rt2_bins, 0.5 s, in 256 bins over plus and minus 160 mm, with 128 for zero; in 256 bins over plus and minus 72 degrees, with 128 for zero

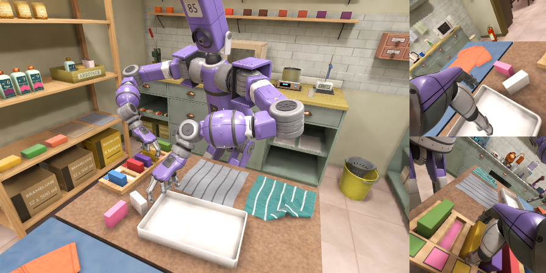R 352 -126 862, 0 0 -100, -30 96 0, 74, tips 15 4 125, 24 92 126, 6 93 125, -10 42 56. L 502 219 936, 0 0 -100, -100 0 0, 92, tips 15 7 125, 24 -101 125, 7 -100 125, -10 -40 66. Base. Camera 818 714 1449, -63 -63 -46, -72 69 4

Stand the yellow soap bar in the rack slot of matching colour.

0 128 128 127 128 128 128 45 126 95 132 129 146 128 128 146 130 128 128 128 128 128 128 128 128 128 10 128 128 128 128 128 128 128 128 128 128 128 128 128 128 128
